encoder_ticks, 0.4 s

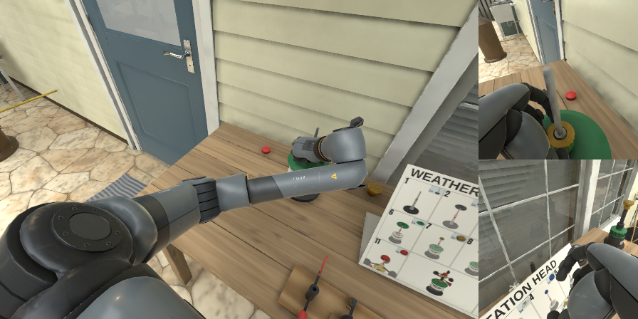R joints 23 68 -13 126 38 -89 115, 595 -324 1082, 46 33 -82, 48 -87 -9, 25, tips 17 18 108, 26 74 109, 6 44 75, -13 40 67. L joints 43 23 -43 85 3 -107 139, 670 170 914, 47 -5 -88, -1 -100 6, 18, tips 18 -22 108, 26 -69 110, 6 -44 75, -13 -40 67. Torso joints 645. Base. Head 36 44. Camera 117 48 1403, 58 42 -69, 58 -81 0
2304,2820,1900,3479,2486,1031,3352,25,17,18,108,26,74,109,6,44,75,-13,40,67,2537,2308,1555,3012,2085,826,3629,18,18,-22,108,26,-69,110,6,-44,75,-13,-40,67,645,0,0,2048,2453,2549

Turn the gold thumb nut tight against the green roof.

2306,2821,1901,3479,2487,1029,3351,25,17,18,108,27,74,109,6,44,75,-13,41,66,2493,2397,1551,3118,2124,945,3499,1,18,-29,106,25,-59,106,6,-44,72,-13,-40,64,643,0,0,2048,2453,2549
